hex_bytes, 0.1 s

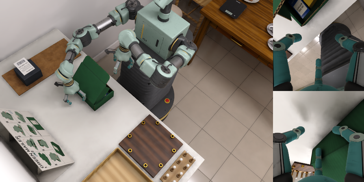R -202 1443 753, 19 98 -10, 69 -6 72, 76, tips 0 -46 147, 41 23 146, -39 23 147. L 49 1279 893, -9 99 -7, -55 1 83, 92, tips 0 54 147, 47 -27 146, -47 -27 147. Base. Camera 1489, 10 86 49, 99 -11 0

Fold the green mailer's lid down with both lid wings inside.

80080080080080080075F8008008008008008008008008008698287A07F07C87285A9800800800800800800800800800800800800
